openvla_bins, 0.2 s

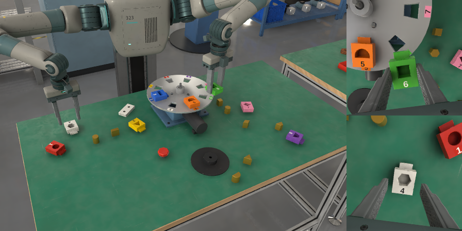R -441 14 1331, -2 79 61, -87 29 -39, 66. L 175 -117 1336, -2 79 61, 78 -37 50, 48. Base. Camera 1717, 2 -79 -61

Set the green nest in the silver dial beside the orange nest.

128 128 128 128 128 128 131 112 120 139 130 84 94 75 128 128 128
